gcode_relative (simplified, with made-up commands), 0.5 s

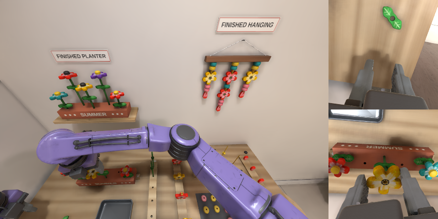R 389 210 192, 12 1 -99, -6 100 0, 51. L 320 440 110, 1 0 -100, -98 19 -1, 30. Base. Camera 135 -19 646, 78 -18 -60, -22 -97 0

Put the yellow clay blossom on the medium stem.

T1 G91 G1 X0.4 Y0.3 Z-5.9 A0.0 B0.0 C0.0 S40.6
